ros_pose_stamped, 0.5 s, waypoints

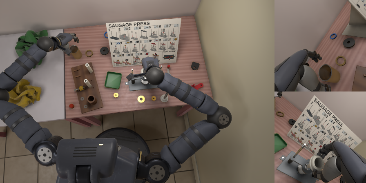R 518 -122 947, 0 0 -100, 96 27 0, 40, tips 15 18 124, 24 73 126, 6 73 126, -10 43 56, -22 42 52. L 631 324 866, 0 0 -100, -97 25 0, 79, tips 15 0 125, 24 -94 126, 7 -94 125, -10 -40 66, -22 -39 59. Base. Camera 150 -136 1869, 26 4 -96, 15 -99 0
right_pose: {position: {x: 0.5182, y: -0.1223, z: 0.9470}, orientation: {x: -0.606, y: -0.795, z: 0.002, w: 0.001}}
right_gripper: {position: 0.0396}
right_thumb: {thumb_x: 0.0150, thumb_y: 0.0183, thumb_z: 0.1243}
right_index: {index_x: 0.0241, index_y: 0.0725, index_z: 0.1255}
right_middle: {middle_x: 0.0060, middle_y: 0.0733, middle_z: 0.1258}
right_ring: {ring_x: -0.0102, ring_y: 0.0428, ring_z: 0.0563}
right_little: {little_x: -0.0221, little_y: 0.0419, little_z: 0.0517}
left_pose: {position: {x: 0.6311, y: 0.3236, z: 0.8656}, orientation: {x: -0.614, y: 0.789, z: -0.001, w: 0.002}}
left_gripper: {position: 0.0790}
left_thumb: {thumb_x: 0.0153, thumb_y: 0.0003, thumb_z: 0.1245}
left_index: {index_x: 0.0243, index_y: -0.0936, index_z: 0.1256}
left_middle: {middle_x: 0.0066, middle_y: -0.0937, middle_z: 0.1250}
left_ring: {ring_x: -0.0101, ring_y: -0.0402, ring_z: 0.0660}
left_little: {little_x: -0.0217, little_y: -0.0390, little_z: 0.0593}
base: {forward: 0.0000, left: 0.0000, turn_left: 0.000}

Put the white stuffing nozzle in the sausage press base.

right_pose: {position: {x: 0.5237, y: -0.1247, z: 0.9396}, orientation: {x: -0.607, y: -0.795, z: 0.001, w: -0.007}}
right_gripper: {position: 0.0248}
right_thumb: {thumb_x: 0.0169, thumb_y: 0.0401, thumb_z: 0.1194}
right_index: {index_x: 0.0228, index_y: 0.0617, index_z: 0.1234}
right_middle: {middle_x: 0.0058, middle_y: 0.0614, middle_z: 0.1217}
right_ring: {ring_x: -0.0103, ring_y: 0.0429, ring_z: 0.0559}
right_little: {little_x: -0.0215, little_y: 0.0417, little_z: 0.0525}
left_pose: {position: {x: 0.6310, y: 0.3238, z: 0.8655}, orientation: {x: -0.614, y: 0.789, z: -0.001, w: 0.001}}
left_gripper: {position: 0.0793}
left_thumb: {thumb_x: 0.0154, thumb_y: 0.0007, thumb_z: 0.1244}
left_index: {index_x: 0.0242, index_y: -0.0938, index_z: 0.1256}
left_middle: {middle_x: 0.0065, middle_y: -0.0937, middle_z: 0.1253}
left_ring: {ring_x: -0.0101, ring_y: -0.0402, ring_z: 0.0657}
left_little: {little_x: -0.0213, little_y: -0.0395, little_z: 0.0590}
